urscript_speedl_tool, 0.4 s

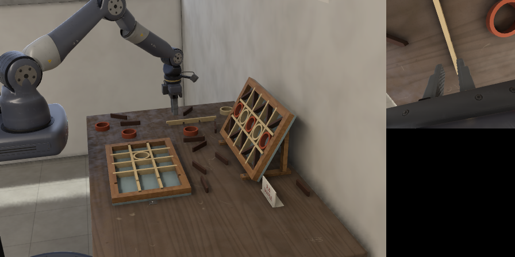R -90 698 1753, 1 100 0, 22 0 -98, 23. Base. Camera 755, -1 41 91, 100 2 0

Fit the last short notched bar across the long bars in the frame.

speedl(in_tool([0.106, 0.013, 0.028, 0.01, -0.02, 0.00]), a=5)
rq_move(201)
set_base([0.000, 0.000, 0.000])
